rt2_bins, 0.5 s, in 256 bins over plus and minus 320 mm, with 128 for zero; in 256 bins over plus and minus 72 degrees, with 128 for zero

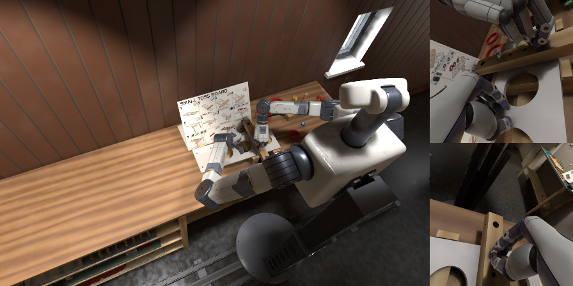R 410 -14 112, -2 -2 -100, -92 40 1, 2, tips 16 36 124, 24 52 126, 7 54 124, -10 43 56, -22 42 51. L 480 112 80, 6 -9 -99, -50 86 -11, 14, tips 15 -32 124, 21 -61 126, 4 -61 125, -13 -62 122, -27 -64 109. Base. Camera -200 616 1362, 48 -27 -84, -40 -91 6

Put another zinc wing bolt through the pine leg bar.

0 128 128 128 128 127 127 159 127 117 130 129 139 129 128 137 129 128 128 129 128 128 129 128 128 128 128 128 128 208 128 128 128 128 128 128 128 128 128 128 128 128 128 128 128 128 128 128
